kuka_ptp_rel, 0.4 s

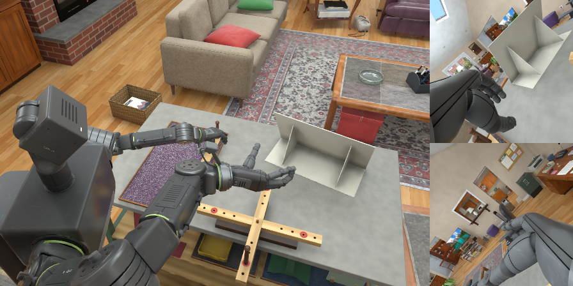R joints 139 24 -117 118 -144 65 26, 560 22 602, 68 73 -1, 72 -68 -15, 81, tips 13 -10 103, 18 89 104, 3 90 105, -11 90 102, -24 88 86. L joints -21 45 23 115 13 -54 42, 453 515 184, 31 19 -93, -80 -48 -37, 33, tips 13 -16 105, 17 -62 105, 3 -62 105, -10 -63 102, -23 -64 92. Torso joints 876. Base. Camera 416 -528 1165, 1 73 -68, 100 -2 -1

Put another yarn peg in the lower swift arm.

L: PTP_REL {A1 2.37, A2 3.76, A3 4.19, A4 -10.49, A5 5.43, A6 -7.03, A7 2.03}
L: GRIP(33.2)
